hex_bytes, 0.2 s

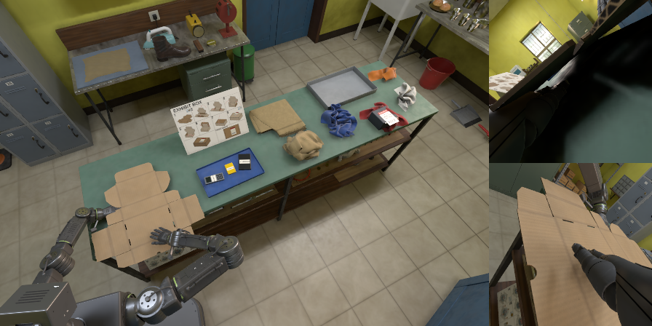R -414 1344 365, -7 100 1, -91 -7 41, 25, tips 47 87 62, 22 120 81, 4 129 86, -15 122 81, -34 103 72. L -691 1394 532, 34 93 16, -85 37 -38, 24, tips 47 -87 62, 23 -121 81, 3 -128 86, -15 -121 82, -33 -102 74. Base. Camera 2177, -1 85 53, 100 1 0

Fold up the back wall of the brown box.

814A19868725800955B11800800800800800800800800800800800800800800800800800800800800800B23800800800800800800800800800800800800800800800800800800
